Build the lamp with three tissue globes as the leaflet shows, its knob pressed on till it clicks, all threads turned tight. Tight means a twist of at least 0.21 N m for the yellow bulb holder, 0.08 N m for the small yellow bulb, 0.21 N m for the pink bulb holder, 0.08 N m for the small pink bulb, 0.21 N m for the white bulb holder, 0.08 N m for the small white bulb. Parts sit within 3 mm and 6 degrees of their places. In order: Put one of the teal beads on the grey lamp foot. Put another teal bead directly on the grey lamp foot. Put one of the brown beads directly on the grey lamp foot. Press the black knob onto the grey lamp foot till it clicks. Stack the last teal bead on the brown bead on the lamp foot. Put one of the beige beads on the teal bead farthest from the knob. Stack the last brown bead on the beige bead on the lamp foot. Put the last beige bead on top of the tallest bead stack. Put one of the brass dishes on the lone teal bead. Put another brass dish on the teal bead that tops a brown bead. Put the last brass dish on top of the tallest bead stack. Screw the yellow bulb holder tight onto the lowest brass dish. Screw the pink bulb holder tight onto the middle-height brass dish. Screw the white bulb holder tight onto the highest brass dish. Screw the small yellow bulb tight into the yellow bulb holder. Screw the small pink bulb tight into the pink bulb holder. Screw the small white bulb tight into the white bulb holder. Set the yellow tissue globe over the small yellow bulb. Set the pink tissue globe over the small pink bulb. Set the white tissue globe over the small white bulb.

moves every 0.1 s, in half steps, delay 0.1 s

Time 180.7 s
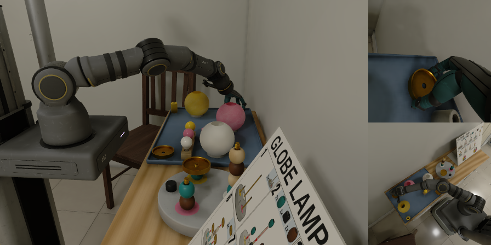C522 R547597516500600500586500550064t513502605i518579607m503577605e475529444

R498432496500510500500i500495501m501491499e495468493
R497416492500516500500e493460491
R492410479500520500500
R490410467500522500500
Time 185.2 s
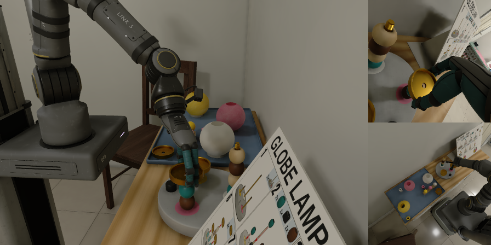C522 R500573365500600500532500405063t513502605i518579607m504577605e430478409

R500512498
R500514500
R502516500
R502516500
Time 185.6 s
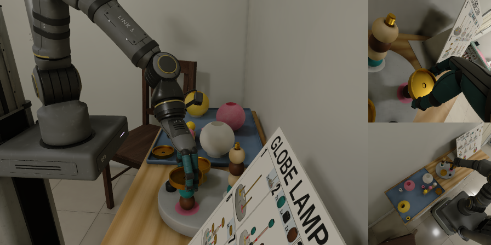C522 R499576365500600501532501405063t513502605i518579607m504577605e431479408

R502512500
R500506500
hold
hold
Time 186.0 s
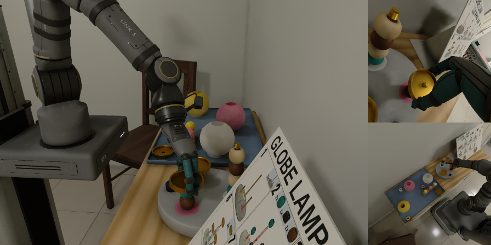C522 R499578365500600501532501405063t513502605i518579607m504577605e432480407

Rt500507500i499498500m500496500
Rt499500500i500501500m500499500
Rt500499500m500501500
Rt500499500i500502499m500502500
Rt500499501m500503500
R500498498t500498501i500501500m500503500
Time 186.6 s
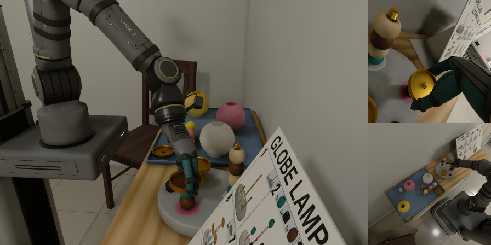C522 R499578365500600501532501405067t513499605i518580607m504578605e432480407

R500482500
R502468502
R501462510t500498499i500503499m500504500
R502470520t500497499i500505498m500505500
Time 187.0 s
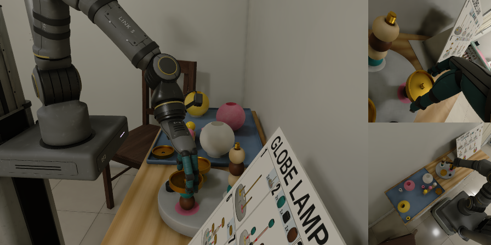C522 R499575365500600500532500405071t513497605i518581607m504581605e430479408

R502478538i500506498
R502486559500498502500
R501494585500496504500t500499500i500504499
R497500604497492506500t500499500i500502499
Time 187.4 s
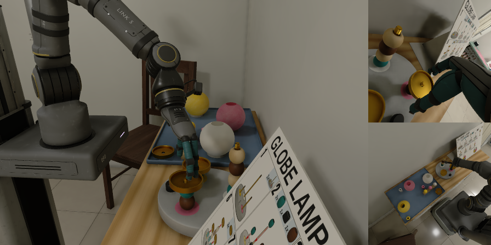C522 R500570373500600500533500406077t512495605i518583606m503585605e427477415

R491508620497490508500
R482514625497490508500
R476518626497490508500i500501500
R470522624497488508500
